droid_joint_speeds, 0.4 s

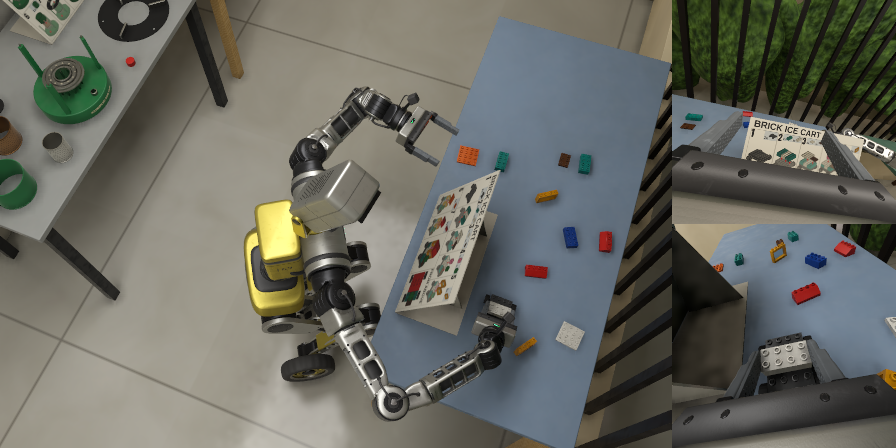R joints 59 73 -65 94 -56 46 -56, 515 -278 61, 45 69 -57, 84 -55 0, 62. L joints 65 45 -17 134 -112 74 37, 417 112 368, 73 -66 -16, -65 -75 10, 110. Torso joints 233. Base. Camera 33 -772 1914, 3 42 -91, 98 -17 -4

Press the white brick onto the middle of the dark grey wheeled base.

[-0.02, -0.01, 0.00, -0.01, 0.01, -0.01, -0.02, 0.52, 0.00, 0.00, 0.00, 0.00, 0.00, 0.00, 0.00, 0.00, 0.000, 0.000, 0.000, 0.000]
